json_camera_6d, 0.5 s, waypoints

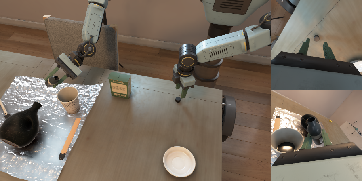R -354 -35 916, -64 71 -30, -64 -71 -31, 32. L 203 2 989, 2 65 76, 29 73 -63, 46. Camera 824, -1 -65 -76
{"right": {"position": [-0.354, -0.035, 0.916], "rotation": [0.427, 0.010, -0.904, -0.635, -0.708, -0.308], "gripper": 0.032}, "left": {"position": [0.203, 0.002, 0.989], "rotation": [0.958, -0.233, 0.168, 0.286, 0.726, -0.625], "gripper": 0.046}}

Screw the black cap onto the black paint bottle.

{"right": {"position": [-0.354, -0.036, 0.916], "rotation": [0.429, 0.011, -0.903, -0.634, -0.709, -0.309], "gripper": 0.025}, "left": {"position": [0.203, 0.002, 0.989], "rotation": [0.958, -0.233, 0.168, 0.286, 0.726, -0.625], "gripper": 0.046}}
